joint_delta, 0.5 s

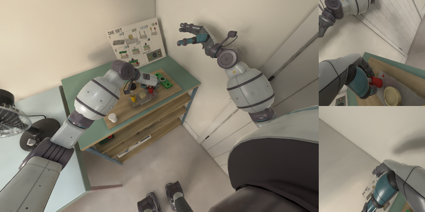R joints 16 42 16 120 -112 28 -110, 680 -373 366, 56 83 -1, 83 -56 6, 119, tips 21 -14 152, 30 130 154, 6 130 155. L joints 66 16 -57 96 61 -66 -53, 662 -180 83, 36 -12 -93, 26 96 -2, 26, tips 21 -35 153, 30 -83 155, 6 -80 154. Torso joints 499. Base. Camera 168 -28 653, 50 -22 -84, -40 -92 0

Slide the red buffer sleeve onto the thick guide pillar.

Rt500500500m500500500 L498500499498499502498502t500501500i500499500m500499500 B500500500
